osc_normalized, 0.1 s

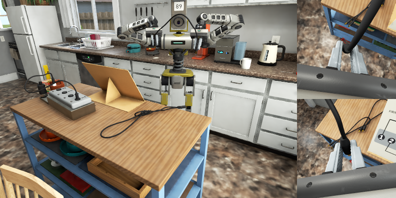R 484 -137 1279, 76 19 -62, 24 -97 0, 17. L 460 136 1245, 54 -14 -83, -25 -97 0, 17. Base. Camera 1793 63 1471, -89 -18 -41, -18 98 -3

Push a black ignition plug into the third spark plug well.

[0.000, -0.003, 0.000, 0.000, 0.000, 0.000, 1.00, 0.000, 0.000, 0.000, 0.000, 0.000, 0.000, 1.00, 0.000, 0.000, -0.076]
